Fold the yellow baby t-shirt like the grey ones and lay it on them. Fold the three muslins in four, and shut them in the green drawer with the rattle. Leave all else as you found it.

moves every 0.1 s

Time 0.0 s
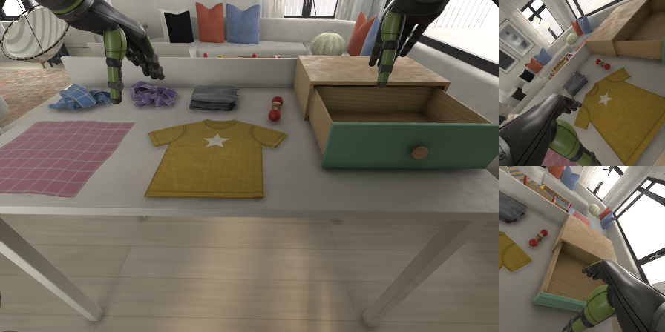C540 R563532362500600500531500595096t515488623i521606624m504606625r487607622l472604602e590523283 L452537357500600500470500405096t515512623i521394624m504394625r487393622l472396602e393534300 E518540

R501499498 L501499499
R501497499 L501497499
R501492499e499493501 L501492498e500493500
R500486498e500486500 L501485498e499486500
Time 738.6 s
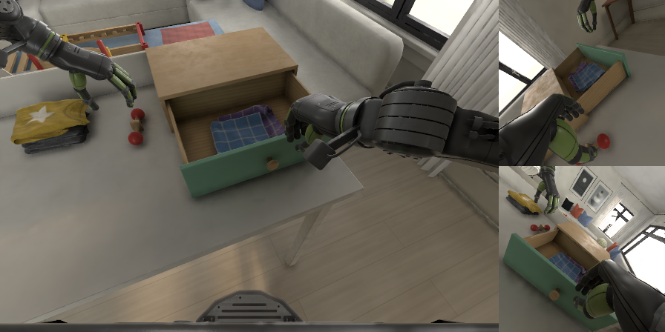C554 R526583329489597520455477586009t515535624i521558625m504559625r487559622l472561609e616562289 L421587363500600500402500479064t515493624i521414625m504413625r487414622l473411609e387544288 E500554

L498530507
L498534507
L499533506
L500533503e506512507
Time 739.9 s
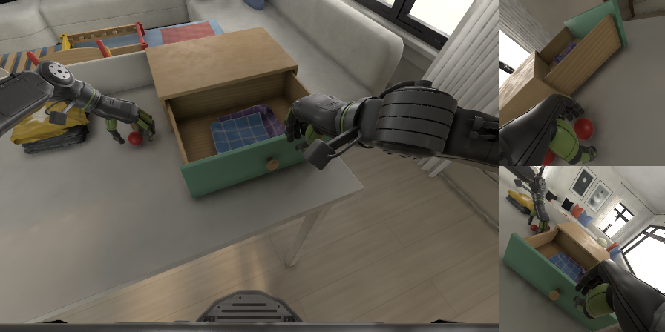C554 R526583329489597520455477586009t515535624i521558625m504559625r487559622l472561609e616562289 L420622368500600500402500479064t515493624i521414625m504413625r487414622l473411609e393559293 E500554

L500498499t500488500i500512500m500512500r500512500l500512500
hold
Lt500489500i500512500m500512500r500511500l500510499
Lt500496499i500502499m500501499r500505500l500505500
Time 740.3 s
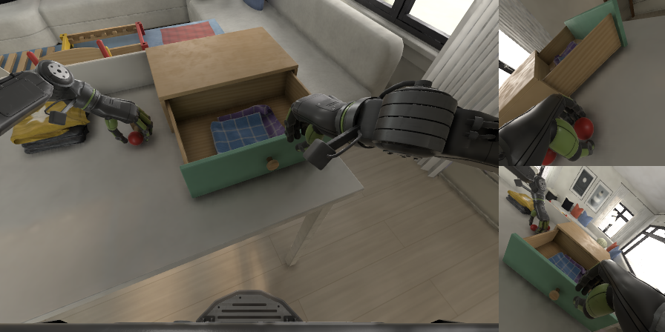C554 R526583329489597520455477586009t515535624i521558625m504559625r487559622l472561609e616562289 L420622368500600500402500479041t515482625i521426626m504425625r487425622l473423609e393559293 E500554

Lt501482496i500510498m500505499
Lt500498500i500503500m500501500r500505500l500505500
Lt501486497i500511498m500506499l500505500
Lt502473492i499518496m500508498
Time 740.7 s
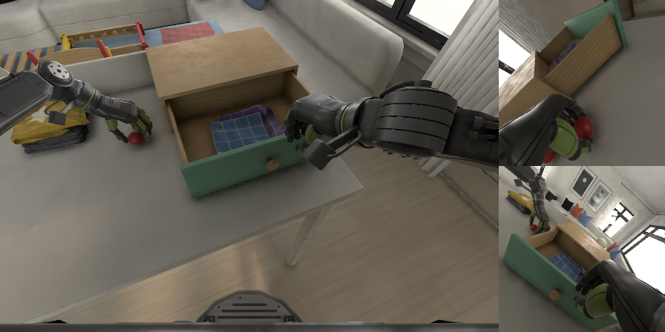C554 R526583329489597520455477586009t515535624i521558625m504559625r487559622l472561609e616562289 L420622368500600500402500479036t515479624i521428625m504427625r487431622l473429609e393559293 E500554

Lt503473492i499516496
Lt503477494i499515497m500508499r500503500l500502500
Lt502482496i499513498m500507499
Lt502487497i500511498m501506499
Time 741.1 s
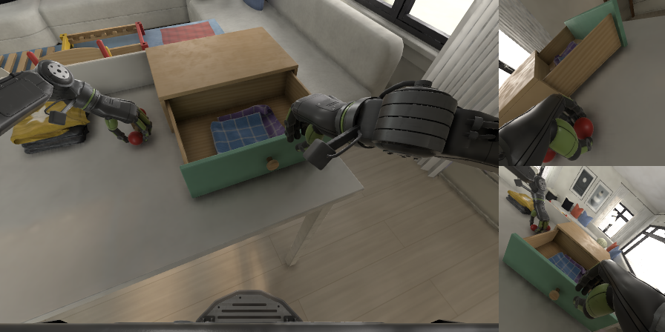C554 R526583329489597520455477586009t515535624i521558625m504559625r487559622l472561609e616562289 L420622368500600500402500479034t515477624i521428625m504428625r487433622l473431609e393559293 E500554

Lt501493499i500508499m501504499l500501500
Lt501497499i500505499m501502499
Lt501498499i499504499
Lt501497500m500501500
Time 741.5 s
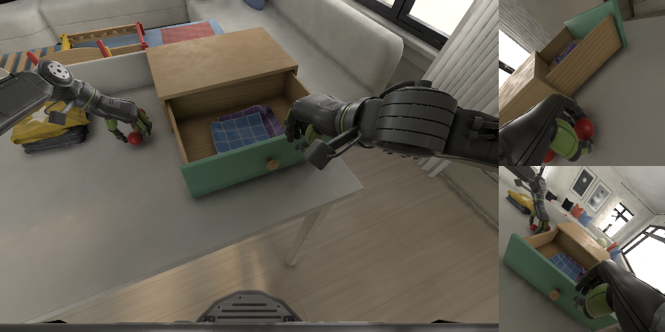C554 R526583329489597520455477586009t515535624i521558625m504559625r487559622l472561609e616562289 L420622368500600500402500479036t515480624i521429626m504429625r487434622l473432609e393559293 E500554

hold
Lt501494500
Lt501495500
Lt501496499
hold
